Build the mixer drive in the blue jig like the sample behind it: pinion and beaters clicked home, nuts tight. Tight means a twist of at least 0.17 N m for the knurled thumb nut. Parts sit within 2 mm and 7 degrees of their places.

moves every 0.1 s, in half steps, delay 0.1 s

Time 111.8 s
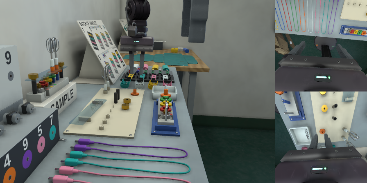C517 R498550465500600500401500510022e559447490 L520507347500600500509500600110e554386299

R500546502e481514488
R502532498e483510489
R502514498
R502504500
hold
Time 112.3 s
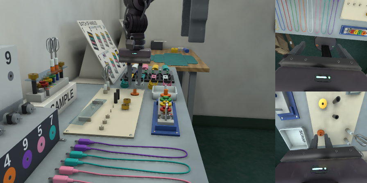C517 R498559465500600500401500510022e557449488 L520507347500600500509500600110e554386299

hold
hold
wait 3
R504516499
R506534499
R506534499
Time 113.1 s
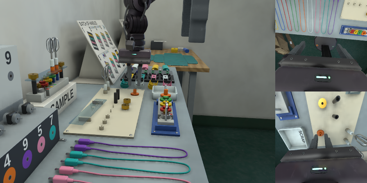C517 R498562466500600500401500510022e556451488 L520507347500600500509500600110e554386299

R502524500
hold
R502502498
R502498498500500500487
hold
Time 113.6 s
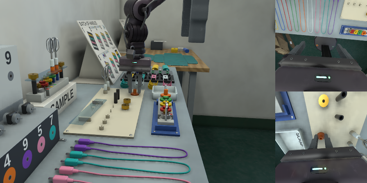C517 R498567466500600500401500510022e555453487 L520507347500600500509500600110e554386299

hold
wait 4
R502498498500500500497
hold
hold
R508482490
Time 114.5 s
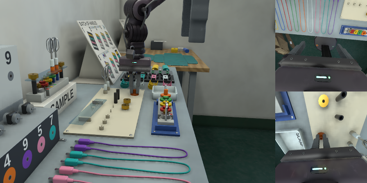C517 R498567466500600500401500510011e555453487 L520507347500600500509500600110e554386299

R517464478
R531448458
R543440439
R549440429
R551442427e507478505
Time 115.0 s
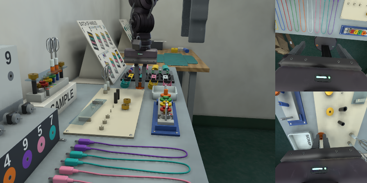C517 R506555455500600500401500510011e560448491 L520507347500600500509500600110e554386299

R552444424e497476497
R552446424
R548454432
R542466441
R531486458
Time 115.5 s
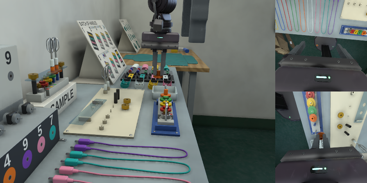C517 R519541436499600500401499510011e559443490 L520507347500600500509500600110e554386299

R519502475
R509504488
hold
hold
hold
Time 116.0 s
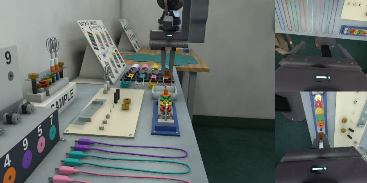C517 R522541431500600500401500510011e558444489 L520507347500600500509500600110e554386299

hold
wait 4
R502516498
R502532498
R502540498
R502540500
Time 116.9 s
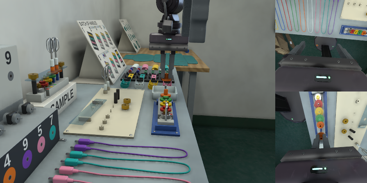C517 R522546431500600500401500510011e556447488 L520507347500600500509500600110e554386299

R502534500e488510491
R502524498
R502514498
R504510499
hold
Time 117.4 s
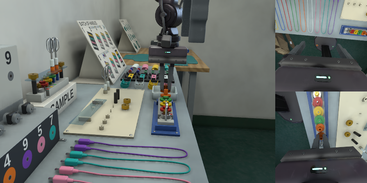C517 R522553431500600500400500510011e555449487 L520507347500600500509500600110e554386299

hold
hold
R502500498
R502502498500500502508
hold
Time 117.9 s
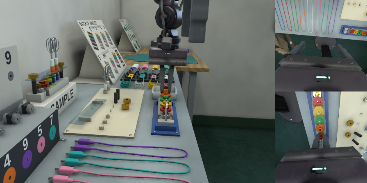C517 R522554431500600500401500510011e555449487 L520507347500600500509500600110e554386299

R502500500
hold
hold
hold
R502480500
R498462500
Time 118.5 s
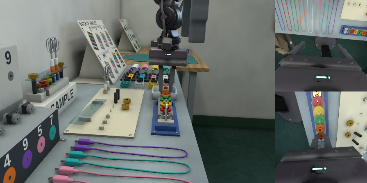C517 R522554431500600500401499510019e555449487 L520507347500600500509500600110e554386299

R480466503
R459480509500500500504
R428490518
R407496523
R397498526e458494460
